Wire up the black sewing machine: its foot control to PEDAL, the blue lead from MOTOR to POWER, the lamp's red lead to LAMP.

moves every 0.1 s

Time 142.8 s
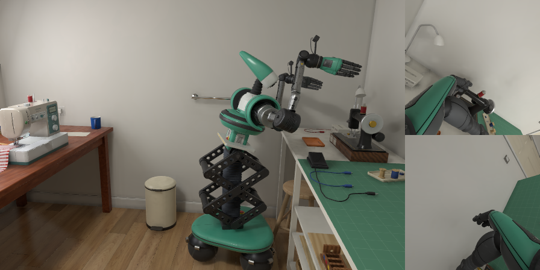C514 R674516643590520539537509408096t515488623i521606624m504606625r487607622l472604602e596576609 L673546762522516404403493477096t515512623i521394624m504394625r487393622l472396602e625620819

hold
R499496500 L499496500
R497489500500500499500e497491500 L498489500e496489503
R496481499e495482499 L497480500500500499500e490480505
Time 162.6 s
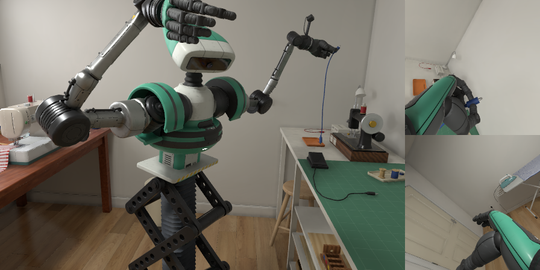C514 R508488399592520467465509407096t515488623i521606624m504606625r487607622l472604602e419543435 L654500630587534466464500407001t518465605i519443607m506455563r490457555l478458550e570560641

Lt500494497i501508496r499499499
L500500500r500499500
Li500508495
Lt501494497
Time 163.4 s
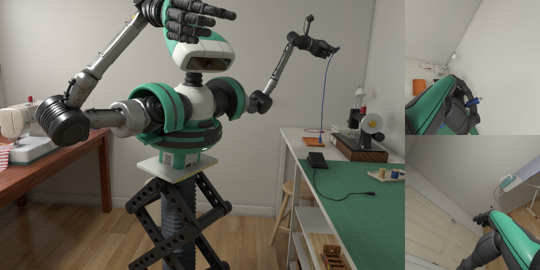C514 R508488399592520467465509407096t515488623i521606624m504606625r487607622l472604602e419543435 L654500630588534466464500407002t518466606i518443608m506454562r490456555l478457550e570560641

hold
hold
hold
hold
hold
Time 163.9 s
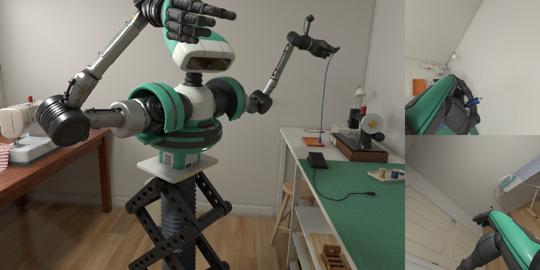C514 R508488399592520467465509407096t515488623i521606624m504606625r487607622l472604602e419543435 L654500630588534466464500407002t518466606i518443608m506454562r490456555l478457550e570560641

hold
hold
hold
hold
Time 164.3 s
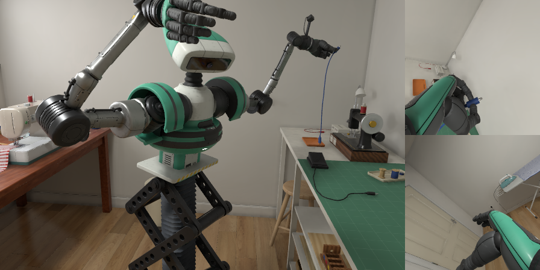C514 R508488399592520467465509407096t515488623i521606624m504606625r487607622l472604602e419543435 L654500630588534466464500407002t518466606i518443608m506454562r490456555l478457550e570560641

hold
B499502500
B498506500
B497510500
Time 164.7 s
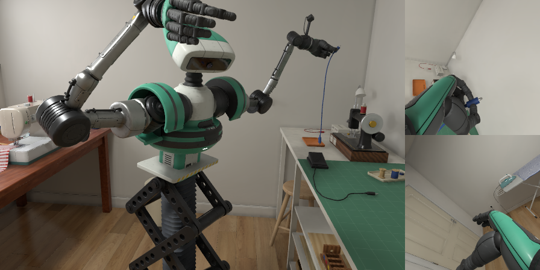C514 R508488400592520467465510407096t515488623i521606624m504606625r487607622l472604602e419543436 L654499631588534466464500407002t518466606i518443608m506454562r490456555l478457550e570560642

B496514500
B495518500
B493522500
B492525500
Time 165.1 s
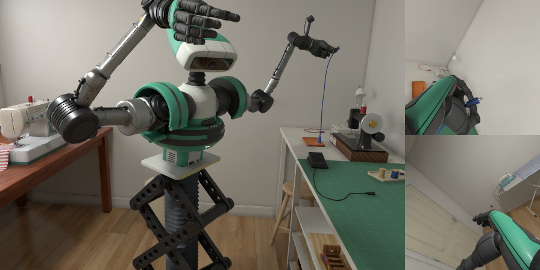C514 R511488408592520467465509407096t515488623i521606624m504606625r487607622l472604602e421543442 L657500639588534466464500407002t518466606i518443608m506454562r490456555l478457550e572560649

B491529500
B491532500
B489535499
B488538499
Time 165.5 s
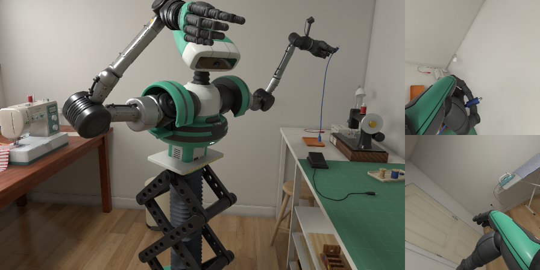C514 R515488421592520467464509407096t515488623i521606624m504606625r487607622l472604602e426543455 L662500651588534466464500407002t518466606i518443608m506454562r490456555l478457550e577560661

B487542500
B487544500
B486547500
B485549499
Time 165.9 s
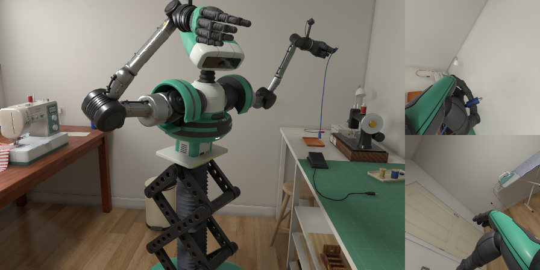C514 R521488439592520467464509407096t515488623i521606624m504606625r487607622l472604602e431543472 L668499669588534466464500407002t518466606i518443608m506454562r490456555l478457550e583560678

B485551500
B484552500
B484554500
B483555499
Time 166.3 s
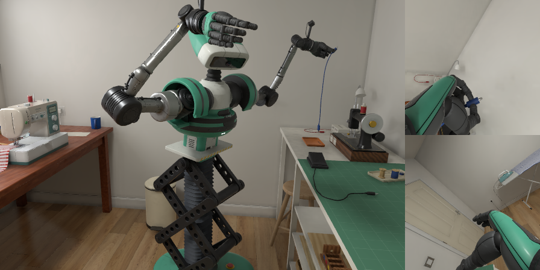C514 R528488460592520467464509407096t515488623i521606624m504606625r487607622l472604602e438543493 L675499690588534466464500407002t518466606i518443608m506454562r490456555l478457550e590560699

B483555499
B483556500
B483557500
B483557500
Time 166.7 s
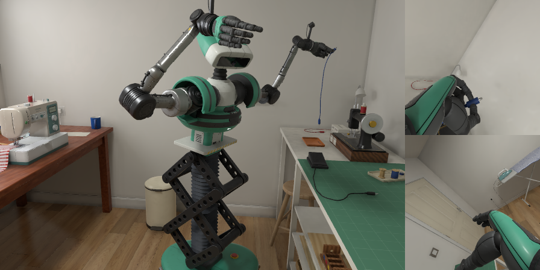C514 R536488482592520467464509407096t515488623i521606624m504606625r487607622l472604602e446543515 L683500712587534466463500407002t518466606i518443608m506454562r490456555l478457550e598560721

B482556499
B483556500
B483555500
B484554500
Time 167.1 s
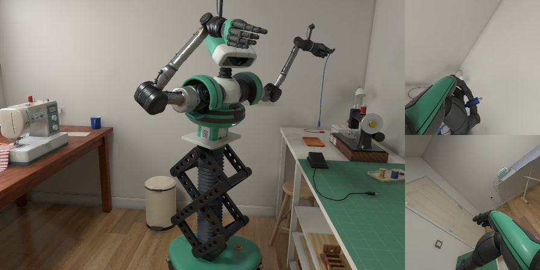C514 R543488505592520466464509407096t515488623i521606624m504606625r487607622l472604602e454543537 L691500735587534466463500407002t518466606i518443608m506454562r490456555l478457550e605560744

B484552499
B485551499
B485549500
Lt500494497m500501501r500501500l500501500 B486547500
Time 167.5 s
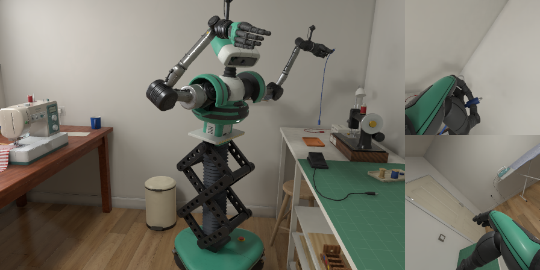C514 R550488525592520466464509407096t515488623i521606624m504606625r487607622l472604602e460543558 L698500755587534465463500407002t518466606i518443608m506454562r490456556l478457550e613560764

B486544500
B487542500
B488539500
B489536500
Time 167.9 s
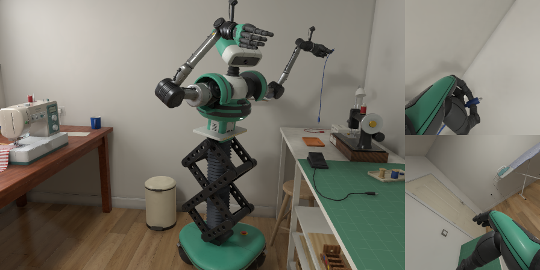C514 R555488541592520466464509407096t515488623i521606624m504606625r487607622l472604602e466543575 L703500771587534465463500407002t518466606i518443608m506455563r490457556l478458550e618560781

B490532499
B491529500
B492526500
B493522500
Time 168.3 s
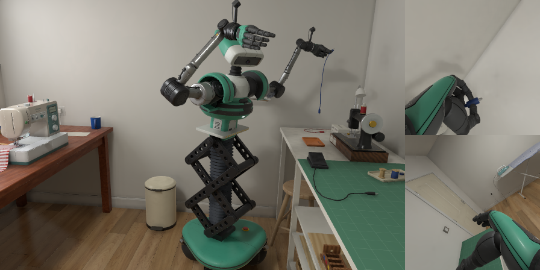C514 R559488552592520466464509407096t515488623i521606624m504606625r487607622l472604602e470543587 L707500782587534465463500407002t518466606i518443608m506455563r490457556l478458550e622560793

B495518499
B496514500
B497511500
B498507500
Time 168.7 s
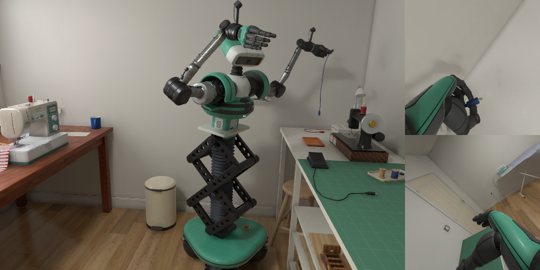C514 R561488558592520466464509407096t515488623i521606624m504606625r487607622l472604602e472543593 L709500787587534465463500407002t518466606i518443608m506455563r490457556l478458550e625560799

hold
hold
hold
hold
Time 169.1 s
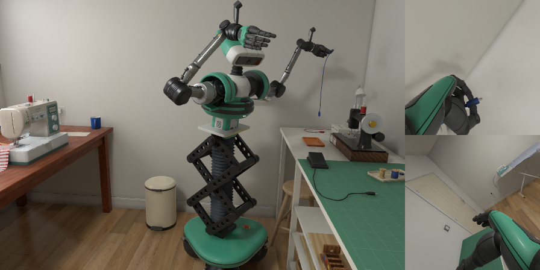C514 R561488558592520466464509407096t515488623i521606624m504606625r487607622l472604602e473543594 L709499787587534465463500407002t518466606i518443608m506455563r490457556l478458550e625560799

hold
hold
hold
hold
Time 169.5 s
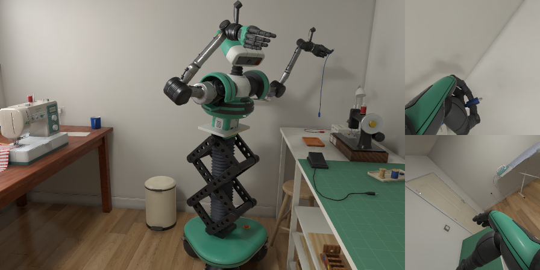C514 R561488558592520466464509407096t515488623i521606624m504606625r487607622l472604602e473543594 L710500788587534465463500407002t518466606i518443608m506455563r490457556l478458550e625560799

hold
hold
hold
hold
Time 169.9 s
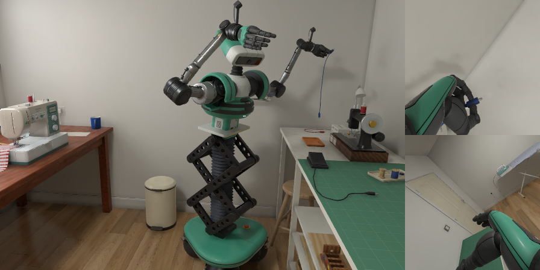C514 R561488558592520466464509407096t515488623i521606624m504606625r487607622l472604602e473543594 L709500787587534465463500407002t518466606i518443608m506455563r490457556l478458550e625560799

hold
hold
hold
hold
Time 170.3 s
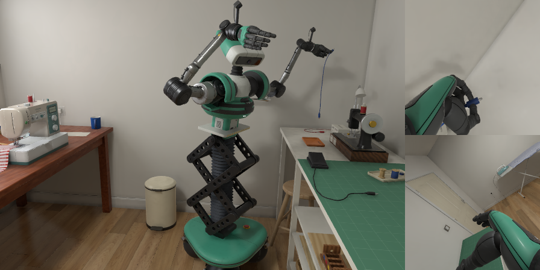C514 R561488558592520466464509407096t515488623i521606624m504606625r487607622l472604602e473543594 L709500787587534465463500407002t518466606i518443608m506455563r490457556l478458550e625560799

hold
hold
hold
hold
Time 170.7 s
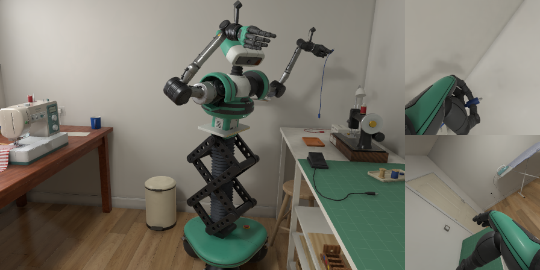C514 R561488558592520466464509407096t515488623i521606624m504606625r487607622l472604602e473543594 L709500787587534465463500407002t518466606i518443608m506455563r490457556l478458550e625560799

hold
hold
hold
hold
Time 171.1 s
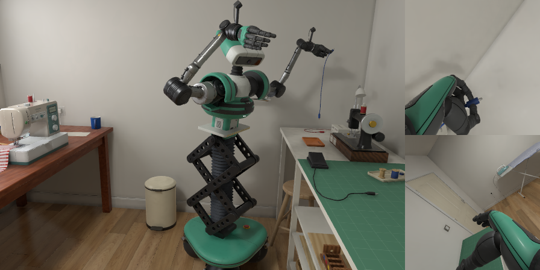C514 R561488558592520466464509407096t515488623i521606624m504606625r487607622l472604602e473543594 L709500787587534465463500407002t518466606i518443608m506455563r490457556l478458550e625560799

hold
hold
hold
hold
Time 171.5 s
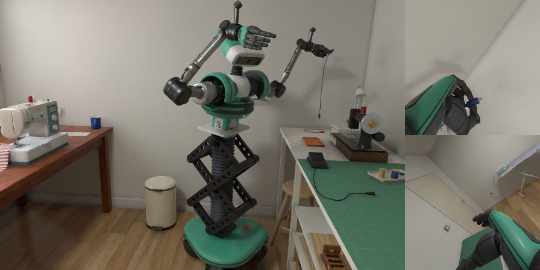C514 R561488558592520466464509407096t515488623i521606624m504606625r487607622l472604602e473543594 L709500787587534465463500407002t518466606i518443608m506455563r490457556l478458550e625560799

hold
hold
hold
hold
